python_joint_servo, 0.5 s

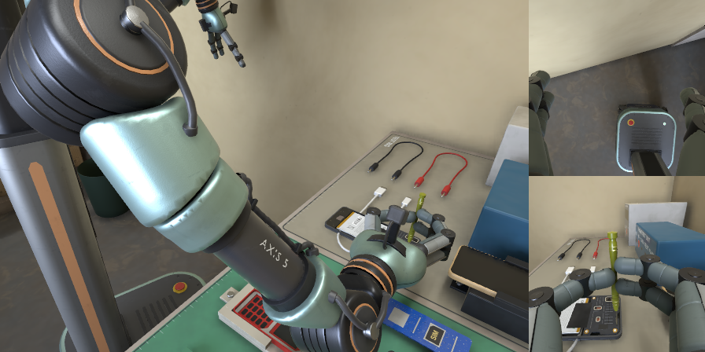R joints -35 45 62 12 65 120, 337 -522 88, 96 28 0, 28 -96 2, 0, tips 0 -10 130, 12 6 131, -12 6 131. L joints -4 2 129 1 -103 91, 439 241 161, 37 0 -93, 0 -100 0, 126, tips 0 75 145, 12 -74 147, -12 -74 147. Torso joints 794. Base. Camera -75 -741 398, 47 72 -51, 84 -55 0
right.servo_j([-0.613, 0.786, 1.090, 0.215, 1.135, 2.089])
right.gripper.move(0.000)
right.move_thumb(0.000, -0.010, 0.130)
right.move_index(0.012, 0.006, 0.131)
right.move_middle(-0.012, 0.006, 0.131)
left.servo_j([-0.073, 0.028, 2.257, 0.023, -1.802, 1.588])
left.gripper.move(0.126)
left.move_thumb(0.000, 0.075, 0.145)
left.move_index(0.012, -0.074, 0.147)
left.move_middle(-0.012, -0.074, 0.147)
torso.move(0.794)
base.move(0.000, 0.000, 0.000)

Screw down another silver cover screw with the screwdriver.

right.servo_j([-0.504, 0.791, 0.935, 0.017, 1.281, 2.224])
right.move_thumb(0.000, 0.006, 0.122)
right.move_index(0.012, -0.011, 0.118)
right.move_middle(-0.012, -0.013, 0.112)
left.servo_j([-0.072, 0.027, 2.256, 0.022, -1.802, 1.587])
